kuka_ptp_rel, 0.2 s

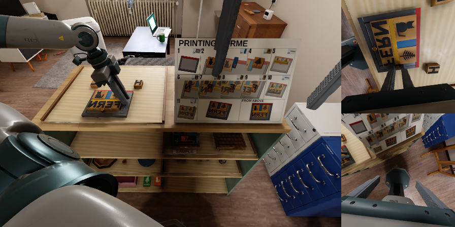R joints 127 11 -75 106 -49 98 -77, 359 42 333, 0 0 -100, 0 -100 0, 128. L joints 18 105 -25 125 -73 63 -31, 413 475 39, 15 -22 -96, 83 55 0, 20. Torso joints 627. Base. Camera 119 47 471, 56 38 -73, 56 -83 0

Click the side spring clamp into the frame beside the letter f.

L: PTP_REL {A1 -0.85, A2 -0.42, A3 1.37, A4 0.11, A5 -0.65, A6 1.14, A7 0.91}
L: GRIP(26.8)
